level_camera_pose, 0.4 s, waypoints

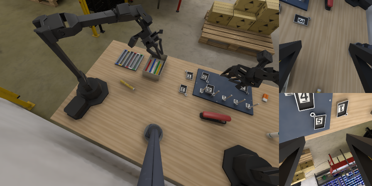R 460 467 339, -12 80 58, -89 -35 30, 57. L 100 388 415, 53 68 -50, -32 -39 -86, 66. Camera 1449, 0 89 46, 100 0 0
R615617335488580558411465530057 L525597354553568450468461414066

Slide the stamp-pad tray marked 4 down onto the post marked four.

done
